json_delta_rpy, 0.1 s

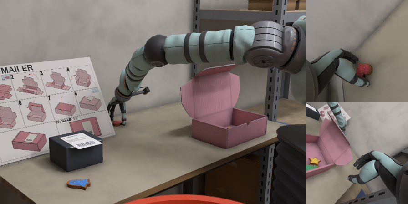R 492 31 230, 4 21 -98, 53 83 20, 29, tips 13 18 104, 18 60 105, 3 60 105. L 568 593 15, 0 0 -100, -82 -57 0, 64, tips 12 -1 105, 18 -78 106, 3 -77 105. Base. Camera -932 702 471, 96 -16 -25, -16 -99 1

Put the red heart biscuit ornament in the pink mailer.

{"left": {"position": {"x": -0.4, "y": 0.5, "z": -0.4}, "grip": 0.78, "thumb": {"thumb_x": -0.8, "thumb_y": -1.7, "thumb_z": 0.0}}}
